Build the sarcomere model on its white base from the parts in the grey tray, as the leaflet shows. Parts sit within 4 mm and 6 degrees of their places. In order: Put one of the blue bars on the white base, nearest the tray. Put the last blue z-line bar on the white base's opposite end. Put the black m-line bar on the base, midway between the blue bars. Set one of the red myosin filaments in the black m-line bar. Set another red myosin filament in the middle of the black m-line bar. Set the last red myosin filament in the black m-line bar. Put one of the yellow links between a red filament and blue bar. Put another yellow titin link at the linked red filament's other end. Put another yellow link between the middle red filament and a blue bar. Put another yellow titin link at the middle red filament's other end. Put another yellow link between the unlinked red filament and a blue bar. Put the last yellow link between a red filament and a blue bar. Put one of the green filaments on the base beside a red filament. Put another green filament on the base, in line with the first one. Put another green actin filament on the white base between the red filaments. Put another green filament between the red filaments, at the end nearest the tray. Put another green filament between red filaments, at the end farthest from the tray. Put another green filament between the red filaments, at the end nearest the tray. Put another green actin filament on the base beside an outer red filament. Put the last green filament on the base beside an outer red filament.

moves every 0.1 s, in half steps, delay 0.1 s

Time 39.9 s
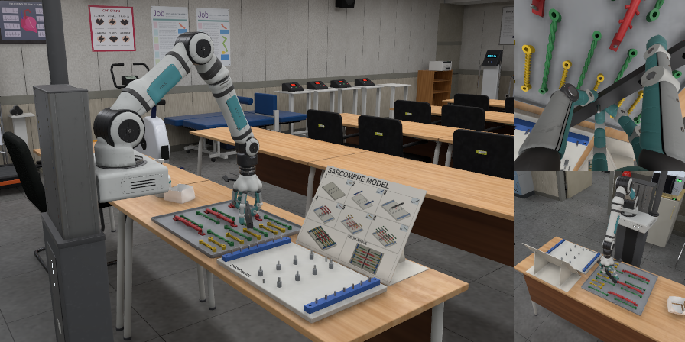C514 R491650690500600501600500506017t500483645i599468640m509514645r491514645l411471645e450500656

R534498390498532500500
R536498392500532500500
R538498392500534500500
R538498392498534500500
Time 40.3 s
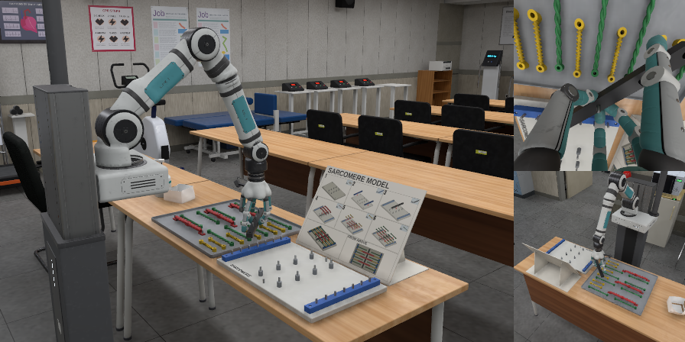C514 R499650667500600501598500481017t500483645i599468640m509514645r491514645l411471645e456498644

R540498394498534500500
R540498394500532498500
R540498394500532498500t500529478m489475482r510476482
R542498394498534500500
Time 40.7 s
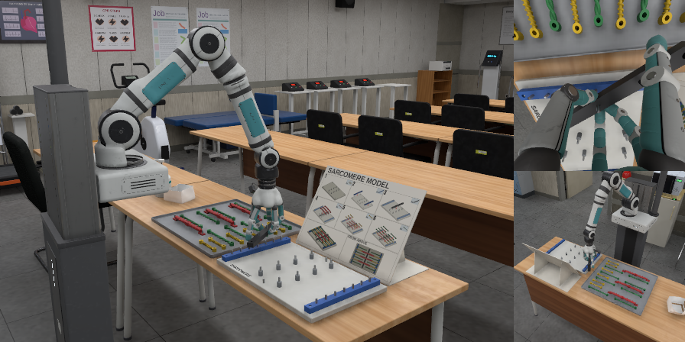C514 R508650645500600501591500458017t500483645i599468640m509514645r491514645l411471645e462497631

R544498395498534500500
R544498397498532500500
R544498397500532500500
R546502397500532500500
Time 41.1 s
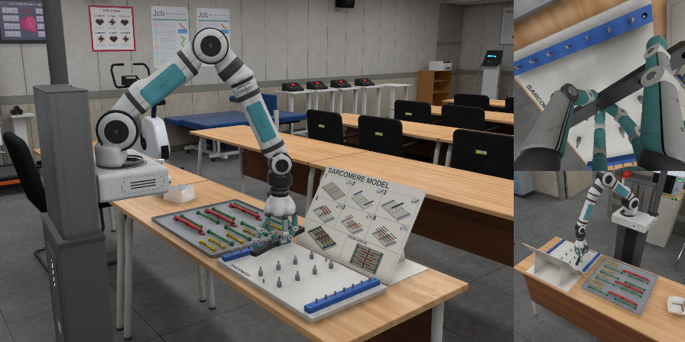C514 R518650623500600501578501437017t500482645i599468640m509514645r491514645l411471645e466499618

R545506401498532500500
R540516416498528498500
R532528437498522498500
R517534464500512500500
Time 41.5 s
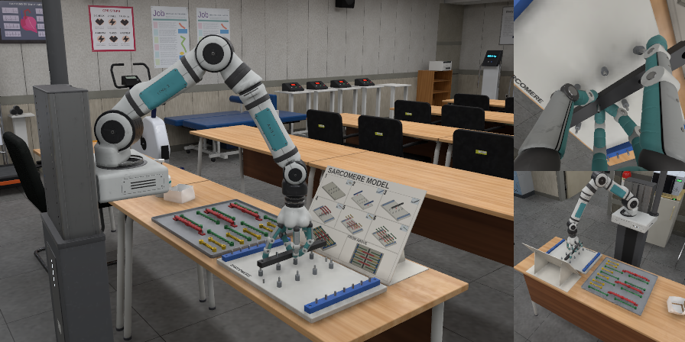C514 R528653604500600501562500421017t500482645i599468640m509514645r491514645l411471645e471504607

R503534488m490475482r509475483
R498520500
R496506502498500498500
hold
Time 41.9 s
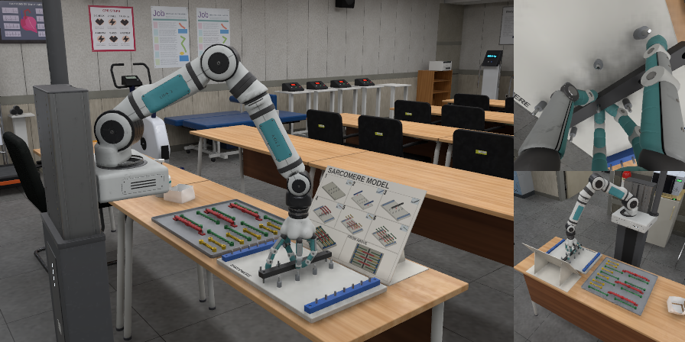C514 R529659601500600501559501419017t500482645i599468640m509514645r491514645l411471645e475510604

R498496500
hold
hold
R498498502
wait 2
